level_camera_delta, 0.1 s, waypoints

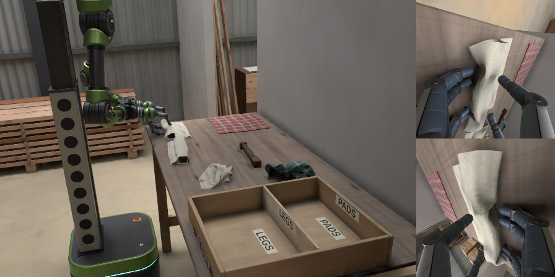R -256 650 1933, 66 71 23, -72 69 -9, 46, tips 0 -31 145, 12 31 146, -12 32 147. L -280 650 2041, 69 72 8, 69 -69 23, 45, tips 0 31 146, 12 -29 147, -12 -32 147. Base. Camera 685, -2 35 94, 100 4 0

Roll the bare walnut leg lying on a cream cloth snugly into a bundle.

R499498500500500501504t500499500i500509502m500499499 L499499500500500500505t500500500i500489501m500499500 B500499500
